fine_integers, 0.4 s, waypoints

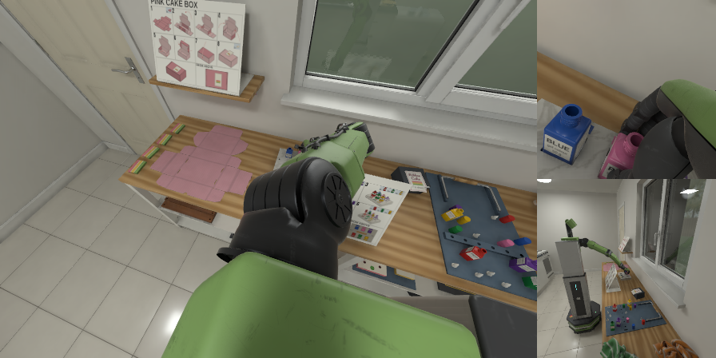R 106 -743 809, 24 -4 -97, 5 -100 5, 27, tips 16 26 124, 23 69 126, 5 68 125, -10 43 56. Base. Head -72 56. Camera 71 -60 1542, 17 -54 -83, -95 -31 0
10592,-74256,80933,30740,931,3773,2700,1641,2622,12388,2301,6863,12555,500,6781,12517,-1013,4295,5560,0,0,0,-12567,9774

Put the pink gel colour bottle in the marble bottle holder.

10509,-74225,80593,30920,916,3717,1565,1653,2501,12392,2299,6959,12554,510,6875,12508,-1010,4273,5592,4,0,-6,-12564,9773
